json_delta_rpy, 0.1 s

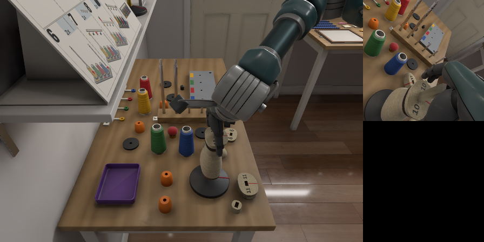R 463 -296 192, -5 -3 -100, 22 -98 2, 89, tips 15 -5 124, 23 98 125, 6 99 125, -10 40 66, -21 39 60. Base. Camera 475 139 591, 13 -76 -63, -99 -16 -1

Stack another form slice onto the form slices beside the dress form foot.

{"arm": {"grip": 0.91, "thumb": {"thumb_x": 0.1, "thumb_y": 1.9, "thumb_z": 0.0}, "index": {"index_x": 0.0, "index_y": -1.5, "index_z": 0.0}, "middle": {"middle_x": 0.0, "middle_y": -1.6, "middle_z": 0.0}}}
